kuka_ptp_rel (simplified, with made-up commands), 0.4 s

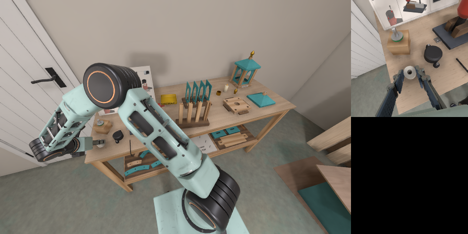R joints -32 49 38 94 -78 62 -61, 464 426 39, 57 -11 -82, -17 -99 1, 37. Torso joints 280. Base. Camera -4 111 617, 66 -20 -72, -30 -96 0

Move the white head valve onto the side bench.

PTP_REL {A1 -0.10, A2 -0.12, A3 -0.11, A4 0.29, A5 -0.19, A6 -0.01, A7 0.47}
GRIP(56.8)
